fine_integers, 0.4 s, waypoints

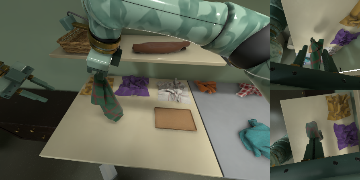R 400 147 1190, 19 34 -92, 98 2 21, 2. L 372 368 1107, 15 -58 -80, 98 0 18, 40. Base. Head 6 46. Camera 136 8 1406, 69 7 -72, 10 -100 0
39983,14658,119007,-20512,-21652,-5872,247,37198,36834,110725,18553,17541,-4091,4033,0,0,0,981,7999

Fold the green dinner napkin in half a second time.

40215,14562,118949,-20514,-21650,-5876,532,37518,36197,110591,17840,17854,-4010,4033,-3,-1,0,985,8005
